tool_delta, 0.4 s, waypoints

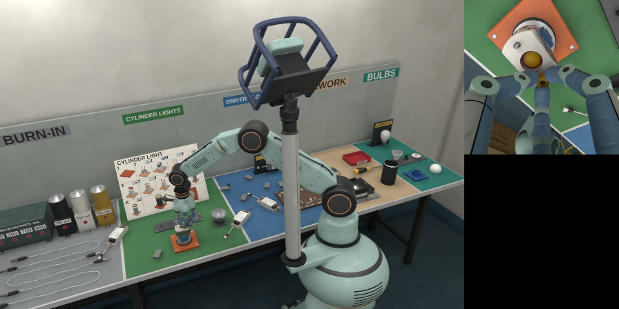R -246 976 1135, 0 100 0, 74 0 68, 10, tips 0 -13 145, 14 5 146, -9 6 145. Base. Camera 1082, -3 49 87, 100 5 0

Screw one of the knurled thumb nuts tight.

R500501500500500501511t500494500i504504500m495500499 B500500500
